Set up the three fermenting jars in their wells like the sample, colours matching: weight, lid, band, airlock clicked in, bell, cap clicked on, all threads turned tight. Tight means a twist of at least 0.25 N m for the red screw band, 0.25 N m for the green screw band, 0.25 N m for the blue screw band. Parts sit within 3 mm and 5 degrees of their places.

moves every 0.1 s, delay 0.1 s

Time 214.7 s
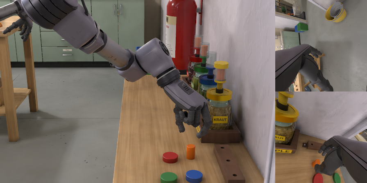C519 R536608482501600499586498449038t515521624i523573625m505573626r489540566l473537559e455520454 L360581684432574503455461420096t515512623i526395624m505394625r484394622l460398603e326558612

hold
hold
hold
R500510500t500501500i500498500m500497499
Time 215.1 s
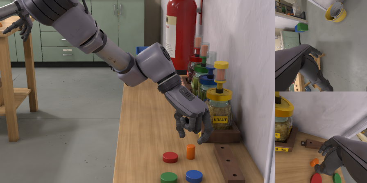C519 R536610480500600501587500450038t515521624i523573625m505573626r489540566l473537559e455519453 L360581685432573503455461420096t515512623i526395624m505394625r484394622l460398603e326558612

R500520500t500504500i499495500m500494499
R499520502t500508501i499491500m500491500
R500511501t500510500i499490500m500489500
R501504500t500511500i499489500m500490500
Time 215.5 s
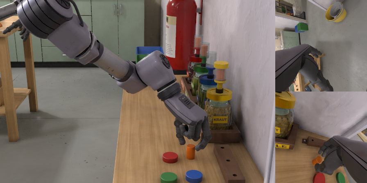C519 R536615480500600501587500450032t515523624i523570625m505569625r489540566l473537559e451527457 L360581685432573503455461420096t515512623i526395624m505394625r484394622l460398603e326558612

Rt500505500i499494500m500495500
Rt500500499i500499499m500499499
Rt501505498i500499499m500497498r500500499l500500499
Rt501507498r500500497l500500497
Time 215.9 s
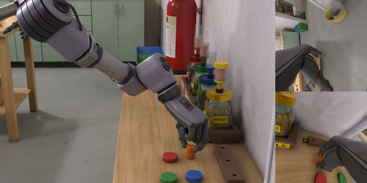C519 R536617480500600500587500450017t514529625i522561626m505561626r489540566l473537559e451528458 L360581685432573503455461420096t515512623i526395624m505394625r484394622l460398603e326558612

R500498500i500498500
R500488500i500497499r500500497
R501477503m500496499r500500497l500500498
R502465516499503500500
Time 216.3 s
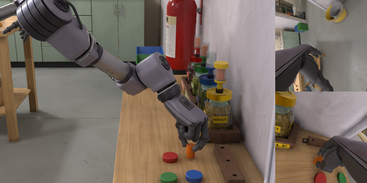C519 R536616480500600500587500450017t515530624i522562626m505562625r489540563l473537557e451526457 L360581685432573503455461420096t515512623i526395624m505394625r484394622l460398603e326558612

R502459533499506501500
R502458547499506501500r500501498l500501499
R502459552500505500500
R502459554
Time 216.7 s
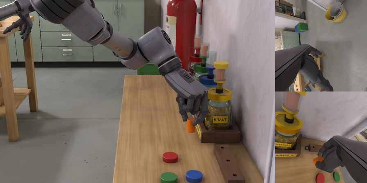C519 R537599492500600499583499445017t515530624i522561625m505561626r489540560l473538555e459518455 L360581684432573503455461420096t515512623i526395624m505394625r484394622l460398603e326558612

R503459553
R506457554
R509458552
R516460551500499500500
